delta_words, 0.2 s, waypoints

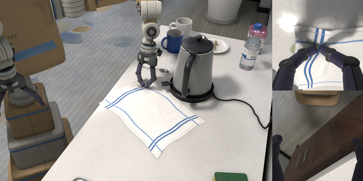R -410 684 704, 0 100 0, 93 0 36, 126, tips 0 -74 146, 0 74 147. L 24 764 923, -9 97 -23, 76 -8 -65, 2, tips 0 11 147, 0 -8 146. Camera 1690, -1 65 76, 100 2 0

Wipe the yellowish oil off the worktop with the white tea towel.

R right 0 tipaway 0 L left 37 down 5 away 7 tipaway 1 open 12t500499500i500487505
